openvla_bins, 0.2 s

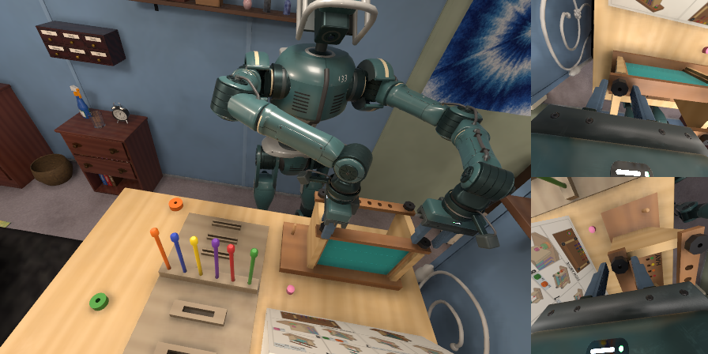R 154 124 611, -7 72 69, 19 -67 72, 41. L 402 159 606, -10 72 68, -98 -20 8, 41. Base. Camera 719, 9 -72 -69

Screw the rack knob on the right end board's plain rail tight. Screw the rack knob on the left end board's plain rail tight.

128 128 128 133 82 84 95 128 128 128 134 83 84 95 128 128 128
